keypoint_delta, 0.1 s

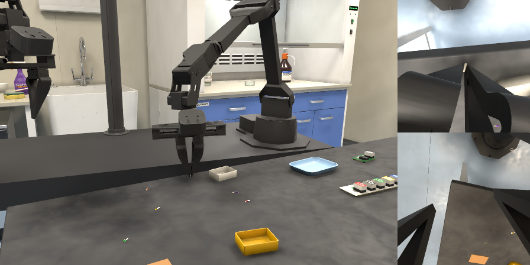R -319 104 549, 1 100 -3, 58 2 81, 66. L -18 246 649, 3 100 -5, 99 -3 12, 2. Camera 259, 0 24 97, 100 0 0

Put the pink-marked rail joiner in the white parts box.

R500500500 L500500500497500501506500502
